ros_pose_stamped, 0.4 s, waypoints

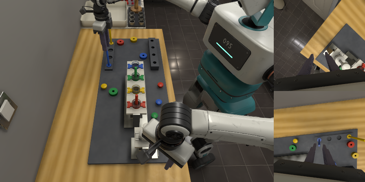R 555 -382 162, 0 0 -100, -57 -82 0, 28. L 548 268 195, 0 0 -100, 47 -88 0, 50. Base. Camera 691 401 777, -23 -57 -79, -93 36 2
right_pose: {position: {x: 0.5547, y: -0.3821, z: 0.1622}, orientation: {x: -0.954, y: 0.300, z: 0.001, w: 0.001}}
right_gripper: {position: 0.0278}
left_pose: {position: {x: 0.5478, y: 0.2680, z: 0.1951}, orientation: {x: 0.970, y: 0.242, z: -0.002, w: 0.000}}
left_gripper: {position: 0.0500}
base: {forward: 0.0000, left: 0.0000, turn_left: 0.000}

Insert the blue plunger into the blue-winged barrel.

right_pose: {position: {x: 0.5547, y: -0.3817, z: 0.1262}, orientation: {x: -0.954, y: 0.301, z: 0.001, w: 0.001}}
left_pose: {position: {x: 0.5479, y: 0.2678, z: 0.1953}, orientation: {x: 0.970, y: 0.242, z: -0.002, w: 0.000}}
